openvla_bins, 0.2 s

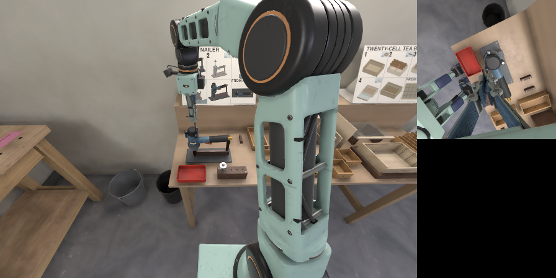R -63 -90 609, 1 72 69, 14 -69 71, 3. Base. Camera 1472, 0 -72 -70

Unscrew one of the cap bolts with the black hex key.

128 130 131 128 156 156 0 128 128 128
